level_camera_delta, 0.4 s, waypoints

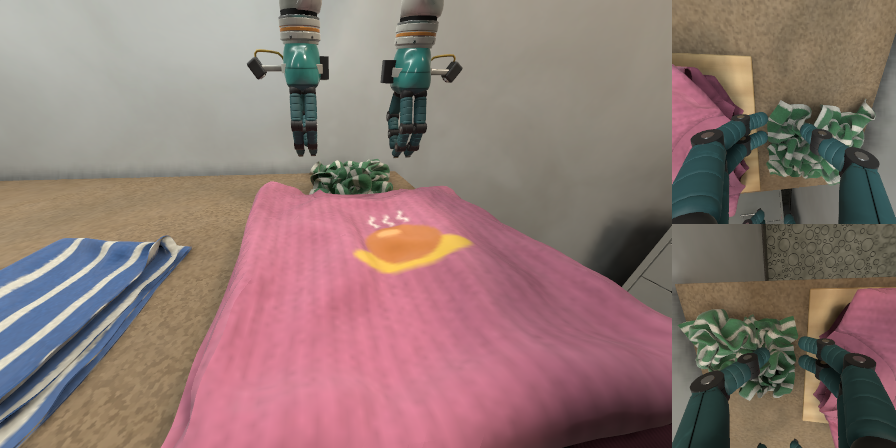R 120 72 452, 0 99 13, 13 12 -98, 31, tips 0 -24 145, 12 24 146, -12 24 146. L -55 68 447, -1 99 13, -6 -13 99, 35, tips 0 27 146, 12 -26 147, -12 -26 146. Base. Head 0 29. Camera 990, 0 48 88, 100 0 0

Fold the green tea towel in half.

R505563507488496499502t500499500i500501500m500501500 L511567510489504500501t500501500i500500500m500500500 B500500500 E500500
